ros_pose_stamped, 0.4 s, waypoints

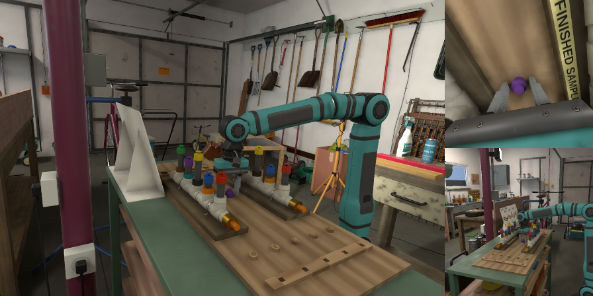R 615 -159 27, 0 0 -100, 98 -21 0, 43. Camera 1126 525 376, -55 -80 -22, -83 55 6
pose: {position: {x: 0.6151, y: -0.1593, z: 0.0272}, orientation: {x: -0.777, y: -0.630, z: 0.001, w: 0.002}}
gripper: {position: 0.0426}

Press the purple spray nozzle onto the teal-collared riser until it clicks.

pose: {position: {x: 0.6155, y: -0.1590, z: 0.0270}, orientation: {x: -0.777, y: -0.630, z: 0.001, w: 0.002}}
gripper: {position: 0.0000}
